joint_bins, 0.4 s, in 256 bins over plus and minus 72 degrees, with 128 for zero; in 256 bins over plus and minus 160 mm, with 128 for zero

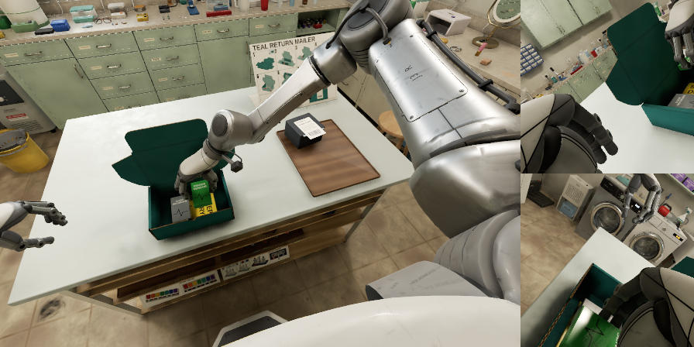R joints 94 40 -121 99 -25 11 109, 533 23 911, 0 3 -100, 6 100 3, 45, tips 13 19 134, 26 80 135, 7 81 135, -11 47 60. L joints 12 97 -46 116 -44 6 127, 497 365 963, 18 -20 -96, -84 48 -26, 26, tips 15 -29 135, 25 -72 135, 6 -71 135, -12 -72 131. Torso joints 760. Base. Head -19 51. Camera 127 -23 1453, 60 -21 -78, -32 -95 0

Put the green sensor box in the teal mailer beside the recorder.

114 123 132 115 128 129 120 75 128 128 128 128 128 128 128 128 128 128 128 128 128 128 128 128 128 128 128 64 128 128 128 128 128 128 128 128 128 128 128 128 128 128 128 128 128 128
